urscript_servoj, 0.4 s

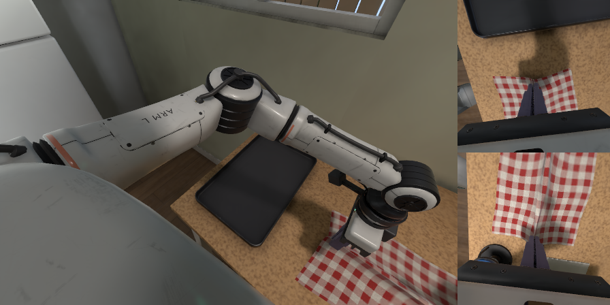R joints 99 69 -120 110 -94 68 -45, 402 -356 831, 0 0 -100, 100 -8 0, 2. L joints 86 -4 -105 76 90 -75 -13, 423 -84 831, 0 0 -100, 100 -7 0, 3. Torso joints 368. Base. Camera 135 46 1337, 56 39 -73, 58 -82 0
servoj([1.7245, 1.2009, -2.0972, 1.9154, -1.6475, 1.1892, -0.7786]) # right
rq_move(251) # right
servoj([1.5081, -0.0744, -1.8329, 1.3301, 1.5681, -1.3048, -0.2252]) # left
rq_move(249) # left
set_torso([0.368])
set_base([0.000, 0.000, 0.0000])

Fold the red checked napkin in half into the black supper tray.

servoj([1.9300, 1.2520, -2.0227, 1.9740, -1.5103, 1.4257, -0.8008]) # right
rq_move(248) # right
servoj([1.6818, -0.0450, -1.7332, 1.3915, 1.7091, -1.4308, -0.2252]) # left
rq_move(245) # left
set_torso([0.367])
set_base([0.000, 0.000, -0.0001])
